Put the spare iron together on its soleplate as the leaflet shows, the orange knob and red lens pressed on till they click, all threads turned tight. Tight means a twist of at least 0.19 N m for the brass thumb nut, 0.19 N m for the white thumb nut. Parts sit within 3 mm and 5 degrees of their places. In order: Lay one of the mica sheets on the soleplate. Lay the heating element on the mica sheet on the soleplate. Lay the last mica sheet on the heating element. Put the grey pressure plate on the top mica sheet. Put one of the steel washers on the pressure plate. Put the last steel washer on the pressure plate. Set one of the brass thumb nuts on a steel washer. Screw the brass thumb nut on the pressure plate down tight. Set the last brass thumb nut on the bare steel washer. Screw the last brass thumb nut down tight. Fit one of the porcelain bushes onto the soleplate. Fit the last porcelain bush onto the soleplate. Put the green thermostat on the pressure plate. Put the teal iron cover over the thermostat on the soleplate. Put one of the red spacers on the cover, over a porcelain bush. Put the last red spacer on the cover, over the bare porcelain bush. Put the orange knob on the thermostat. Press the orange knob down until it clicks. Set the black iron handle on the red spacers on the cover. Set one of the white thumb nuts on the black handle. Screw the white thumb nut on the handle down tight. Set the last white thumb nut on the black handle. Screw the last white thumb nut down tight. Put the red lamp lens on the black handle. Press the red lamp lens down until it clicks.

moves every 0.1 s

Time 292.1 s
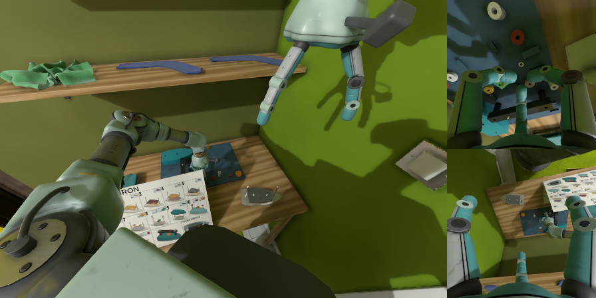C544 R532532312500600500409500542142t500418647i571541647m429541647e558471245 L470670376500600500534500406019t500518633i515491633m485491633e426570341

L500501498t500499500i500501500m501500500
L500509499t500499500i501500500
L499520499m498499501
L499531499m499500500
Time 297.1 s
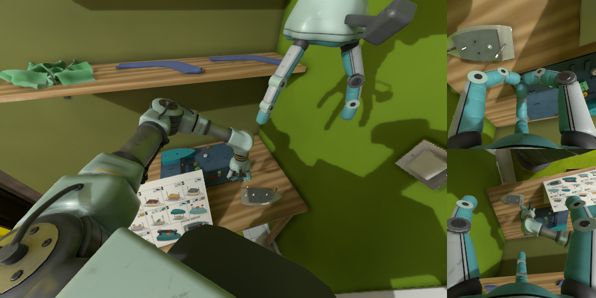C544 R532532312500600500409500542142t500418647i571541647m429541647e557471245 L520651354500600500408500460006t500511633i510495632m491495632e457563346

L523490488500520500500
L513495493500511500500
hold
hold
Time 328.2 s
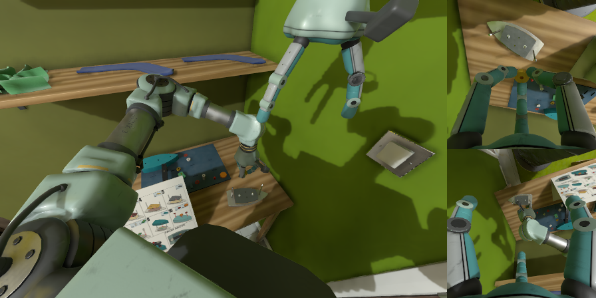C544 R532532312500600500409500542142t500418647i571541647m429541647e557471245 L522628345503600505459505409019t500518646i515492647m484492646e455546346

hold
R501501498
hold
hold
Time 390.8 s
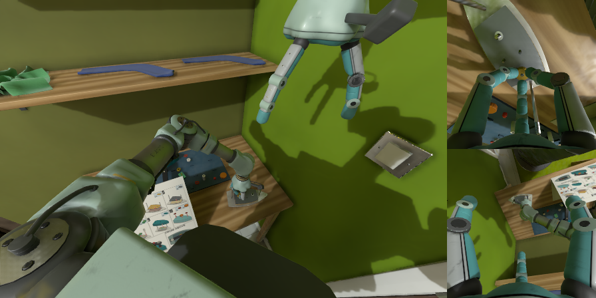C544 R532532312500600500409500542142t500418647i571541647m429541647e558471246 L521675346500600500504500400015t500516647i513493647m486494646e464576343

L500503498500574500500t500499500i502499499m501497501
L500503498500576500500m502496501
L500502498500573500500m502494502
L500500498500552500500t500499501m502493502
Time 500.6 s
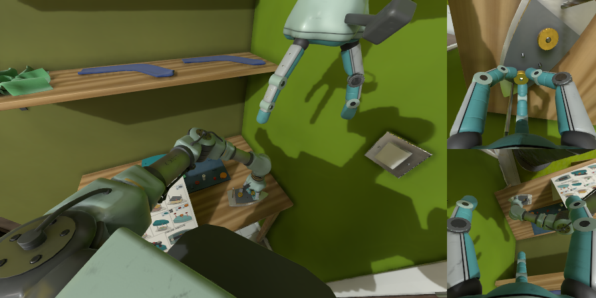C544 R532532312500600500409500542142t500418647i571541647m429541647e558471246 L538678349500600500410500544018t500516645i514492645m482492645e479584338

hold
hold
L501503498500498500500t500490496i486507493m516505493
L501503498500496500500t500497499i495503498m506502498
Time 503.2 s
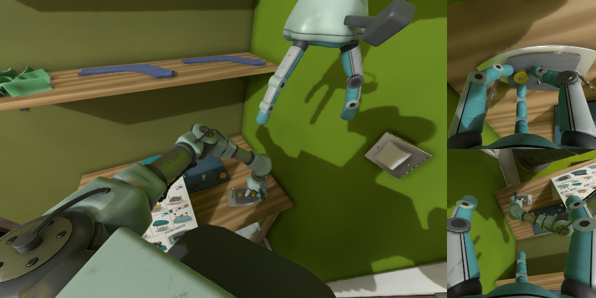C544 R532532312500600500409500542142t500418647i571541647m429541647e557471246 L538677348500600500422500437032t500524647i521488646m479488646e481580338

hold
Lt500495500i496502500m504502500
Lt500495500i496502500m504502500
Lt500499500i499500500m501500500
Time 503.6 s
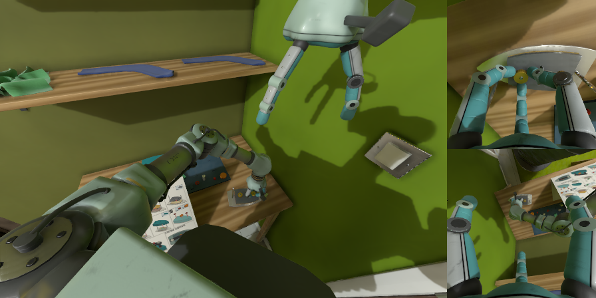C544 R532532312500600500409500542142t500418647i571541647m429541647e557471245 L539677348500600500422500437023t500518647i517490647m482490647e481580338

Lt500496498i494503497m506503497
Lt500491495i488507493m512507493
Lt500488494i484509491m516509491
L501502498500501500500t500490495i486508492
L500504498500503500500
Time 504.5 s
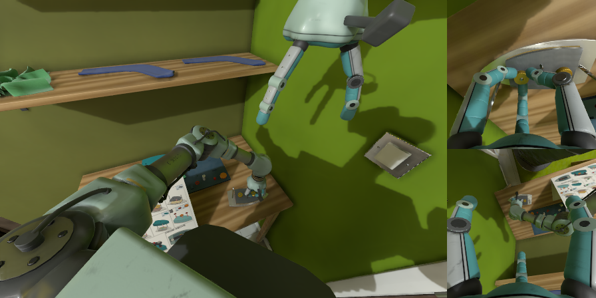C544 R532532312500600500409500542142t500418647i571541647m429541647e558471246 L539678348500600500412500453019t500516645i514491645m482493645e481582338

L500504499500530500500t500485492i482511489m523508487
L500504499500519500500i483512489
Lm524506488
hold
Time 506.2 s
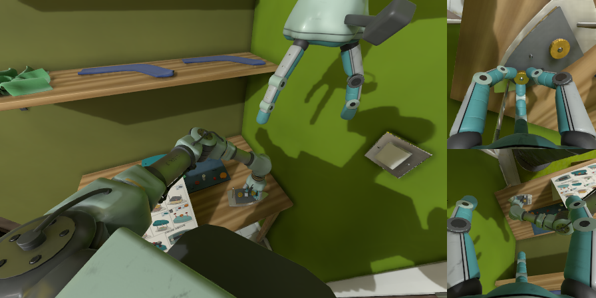C544 R532532312500600500409500542142t500418647i571541647m429541647e558471246 L539678349500600500402500517018t500516645i514492645m485490645e480583338

L501503498500525500500t499484492m521509489
hold
hold
hold
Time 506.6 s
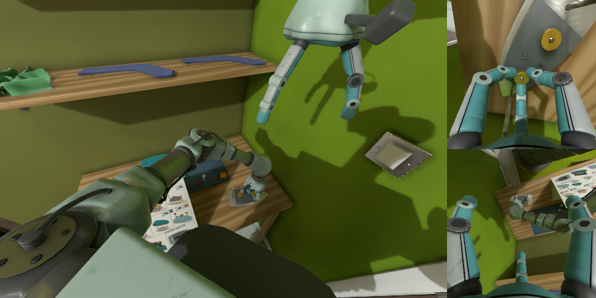C544 R532532312500600500409500542142t500418647i571541647m429541647e558471246 L539678349500600500407500538018t500517645i514492645m485491645e479584337

hold
L500503498500504500500
L500503498500508500500
hold
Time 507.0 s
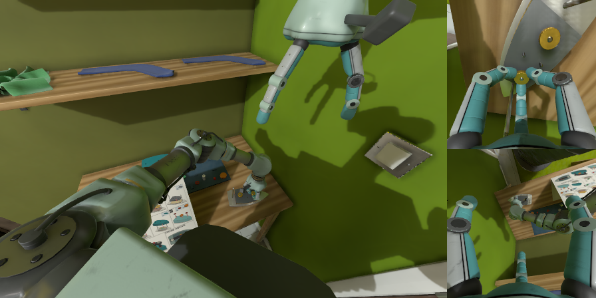C544 R532532312500600500409500542142t500418647i571541647m429541647e558471246 L539678349500600500409500542018t500517645i514492645m485491645e479584337

hold
L500503498500502500500
Lt499484492i485515490m521509489
hold
L500503498500499500500t499488494i488510493m516507492
L500503498500488500500t500496498i496504498m506502498
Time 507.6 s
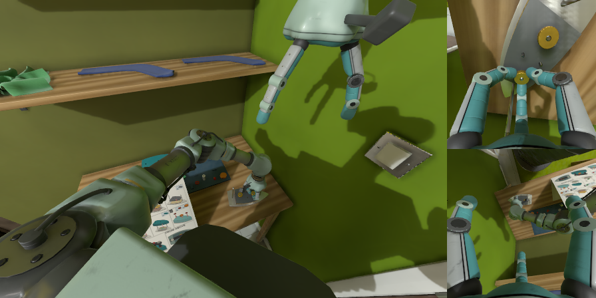C544 R532532312500600500409500542142t500418647i571541647m429541647e558471246 L539678348500600500410500544018t500517646i514491645m484491645e479584337

L500502498500477500500t500501500i501500500m500499500
L500500498500478500500t500502500i502499500m499499500
L500499498t500503500i503498500m497499500
L500497498m498499500
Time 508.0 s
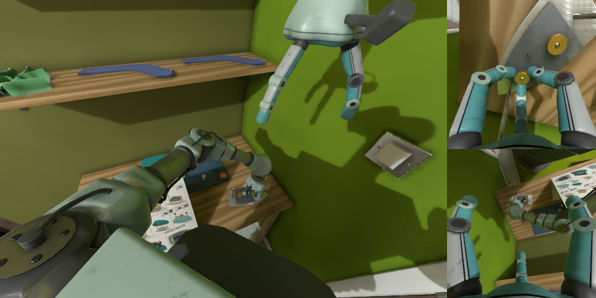C544 R532532312500600500409500542142t500418647i571541647m429541647e557471246 L539678348500600500403500523024t500520646i516490645m482489646e479584337

L500496499500497500500
L500497499500484500500t500501500
L500499499500467500500t500502500i502499500m499499500e505492501
L500500499500455500500t500502501i503499501m498499501
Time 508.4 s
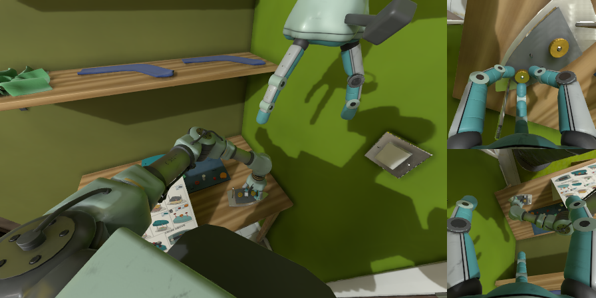C544 R532532312500600500409500542142t500418647i571541647m429541647e557471245 L539677348500600500400500507028t500522646i518489645m481489646e479583338

L500500499500451500500t500502501
L500501499500450500500i502499501
L500502499500453500500t500501500
L499502499500467500500
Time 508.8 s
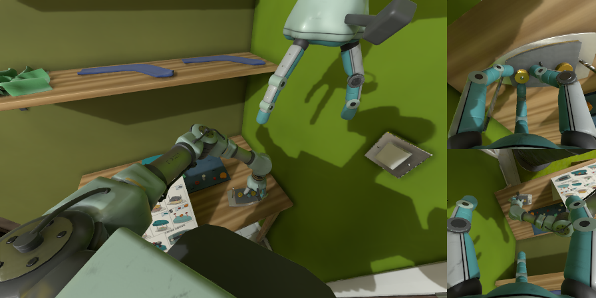C544 R532532312500600500409500542142t500418647i571541647m429541647e557471245 L539677348500600500413500450032t500524647i521488646m479488647e480580338

L499501499500483500500
hold
hold
hold
Lt500495500i497502500m504503500
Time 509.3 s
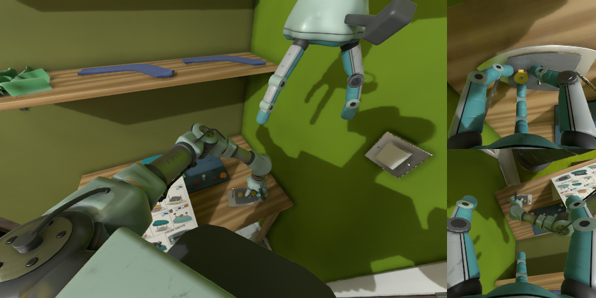C544 R532532312500600500409500542142t500418647i571541647m429541647e557471245 L539677348500600500422500438032t500524646i521488646m479488647e481580338

hold
Lt500495500i496502500m504503500
Lt500495500i496502500m505502500
Lm500500499
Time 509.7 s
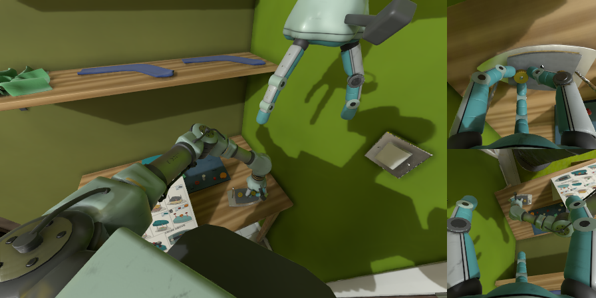C544 R532532312500600500409500542142t500418647i571541647m429541647e557471245 L539677348500600500422500438023t500518647i517490646m483490647e480580338

Lt500498499i498501499m504502498
Lt500494497i492505496m511506495
Lt500489494i487508492m517510491
L501502498t500488494i485508492m517510491
L501505498500503500500
L501506498500510500500
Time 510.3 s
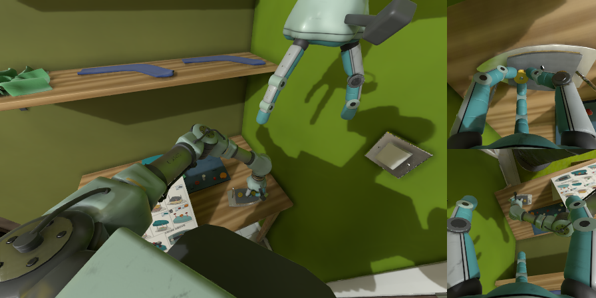C544 R532532312500600500409500542142t500418647i571541647m429541647e557471245 L539678348500600500421500439019t500516646i515491645m484491646e481580338

L500505498500520500500t500487493i485509491m518511489
L500505498500523500500t500485493i483510490m521511488
Lt500484492i482512489m524511486
Li483513489
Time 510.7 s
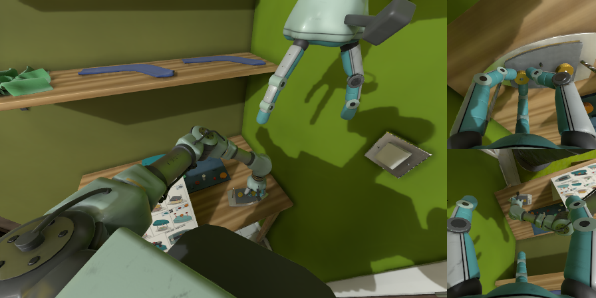C544 R532532312500600500409500542142t500418647i571541647m429541647e558471246 L539678348500600500410500457018t500516646i513490645m482494646e481582338

Li484514489m525508486
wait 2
L500504499500512500500i485515489m526507486
L500504499500521500500
L500504499500520500500
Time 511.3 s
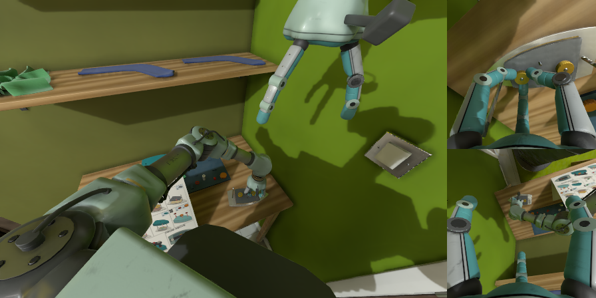C544 R532532312500600500409500542142t500418647i571541647m429541647e558471246 L539678348500600500406500467018t500517646i512490645m482494646e480582338

Li486516489m527505486
L500504499
hold
Lt499483491i487517490m528503486
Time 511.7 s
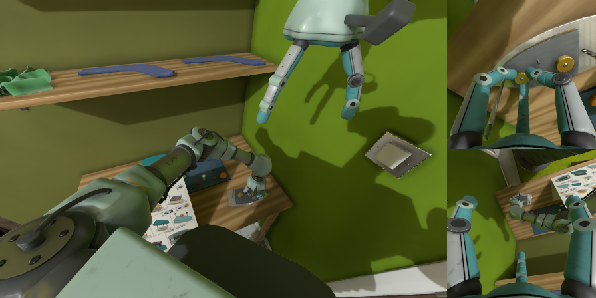C544 R532532312500600500409500542142t500418647i571541647m429541647e558471246 L539678348500600500403500476019t500517646i513490645m482495646e480583338

L500504499500503500500
L500504499500512500500
L501504499500520500500t499484492i484512490m529502486e502500499
L501503498500519500500
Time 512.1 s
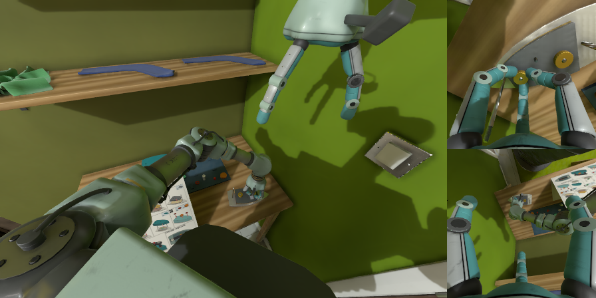C544 R532532312500600500409500542142t500418647i571541647m429541647e558471246 L539678349500600500401500489018t500516645i516493645m483495645e480583338

L501503497t499484492i481513488
hold
Lt499485492m527500487
hold
L501503498500503500500t499485492i482515488m528499487
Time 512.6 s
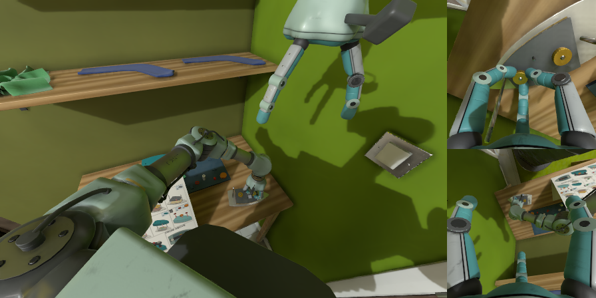C544 R532532312500600500409500542142t500418647i571541647m429541647e558471246 L539678348500600500400500494018t500515645i516491645m483495645e480582338

L501503498500509500500
L501504498500515500500
L501504497500514500500t499486492m528497487
L501504497500509500500
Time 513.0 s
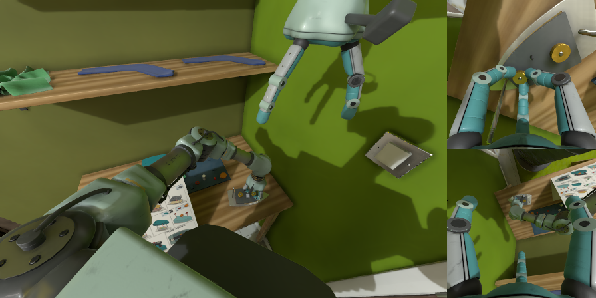C544 R532532312500600500409500542142t500418647i571541647m429541647e558471246 L539678349500600500400500506018t500515645i516491645m484495645e480583338

L501503497
Lt499486493i482517487m529497487
hold
L501503498500499500500t499490495i485512491m522501490
L500503497500488500500t500497499i495505498m507500498
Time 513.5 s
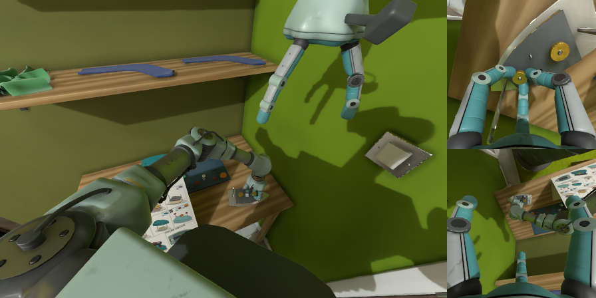C544 R532532312500600500409500542142t500418647i571541647m429541647e558471246 L539678348500600500400500508018t500515645i517490645m484495645e480583338

L500502497500476501500t500501500i501500500m499500500
L500502498500474501500t500502500i502499500m498498500
L500500498500480501500t500503499i502498500m498498500
L500494498500489500500
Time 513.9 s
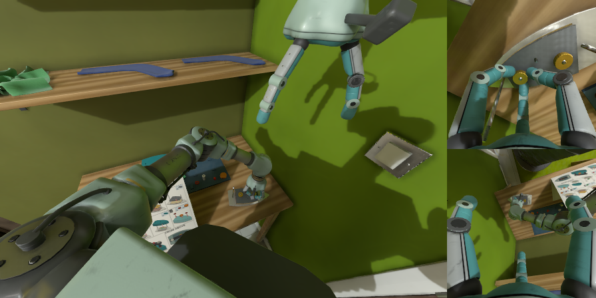C544 R532532312500600500409500542142t500418647i571541647m429541647e557471246 L539678348500600500402500483023t500518645i519490646m481494645e480582337

L500485498i501498500
L500472499i499500500
L500460500i499501500m500499500
L499453499t500502501i500500501m499497500
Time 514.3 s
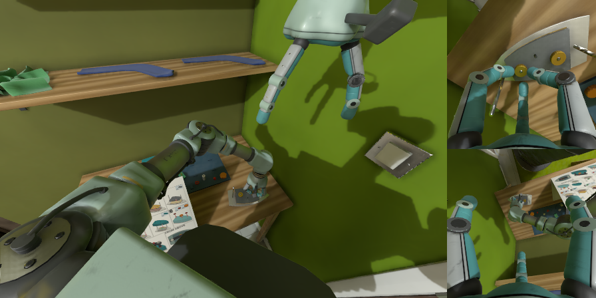C544 R532532312500600500409500542142t500418647i571541647m429541647e557471245 L539670348500600500402500478025t500519644i519489646m481493646e478576340

L499451499t500503502i501500501m499496501e494460509
L500459499t500504502
L500469499i501500500m500498501
L500484499
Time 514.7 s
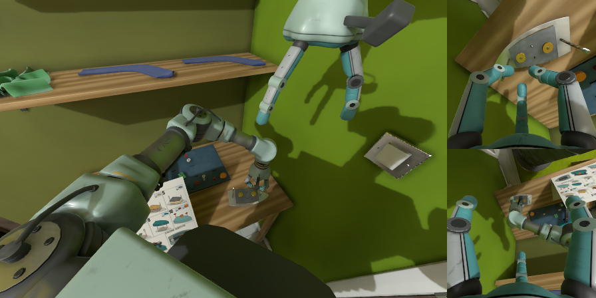C544 R532532312500600500409500542142t500418647i571541647m429541647e557471246 L539655348500600500402500479029t500523646i519489647m480489646e476565342

L500493498m500499500
hold
hold
hold
L499490499t500498499i497501499m503502499
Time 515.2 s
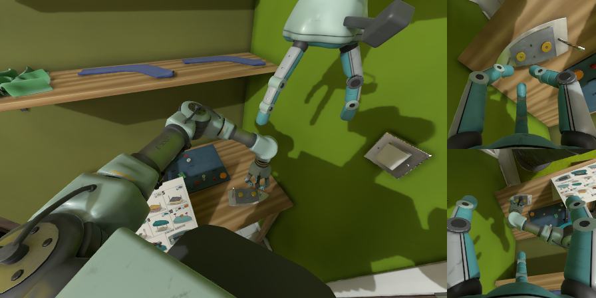C544 R532532312500600500409500542142t500418647i571541647m429541647e557471245 L539653348500600500402500478030t500523647i520489646m480489647e476564343

L498478500t500494498i493504497m507504497
L493463502501499500500t500498499i498501499m502501499
L485459505500496500500t500501501i502499501m498499501
L467474511500491500500m497498502
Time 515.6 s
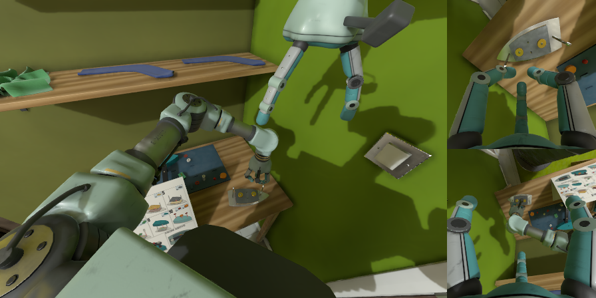C544 R532532312500600500409500542142t500418647i571541647m429541647e557471245 L537643349500600500403500477024t500520646i517490645m483490645e472556344

L450496518500487500500t500502501
L437516522500485500500
L434522524500484500500
L434524524500484500500
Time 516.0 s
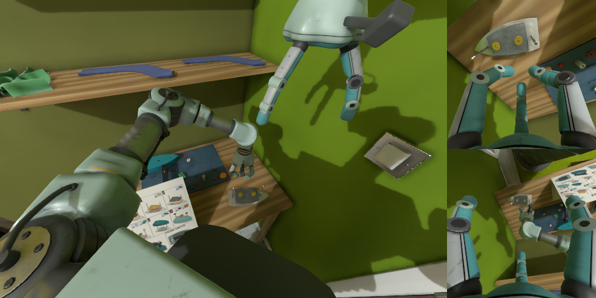C544 R532532312500600500409500542142t500418647i571541647m429541647e558471246 L518644356501600500408501461028t500522647i519489646m481489647e455555346

L435523523500483501500
L435523523500483501500
L436522523500483500500
L435523523500484500500
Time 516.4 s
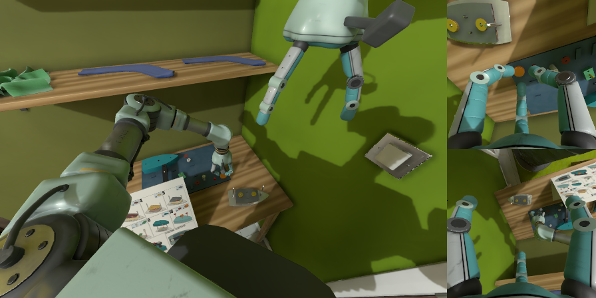C544 R532532312500600500409500542142t500418647i571541647m429541647e558471245 L495652365500600500418500443028t500522647i519489646m481489647e437560345

L436523523500484500500e460509490
L442526521500486501500
L453528517501488500500
L471530510501492500500
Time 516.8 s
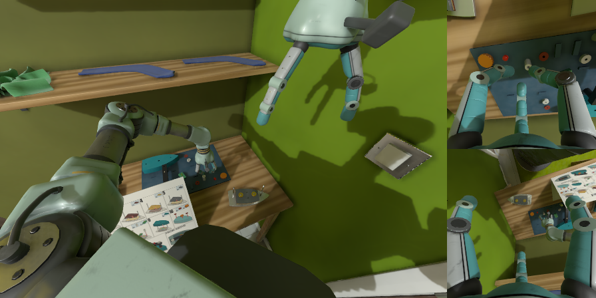C544 R532532312500600500409500542142t500418647i571541647m429541647e558471245 L475661372500600500429500430028t500522647i519489646m481489647e425564341

L486527504
L497518500
hold
hold
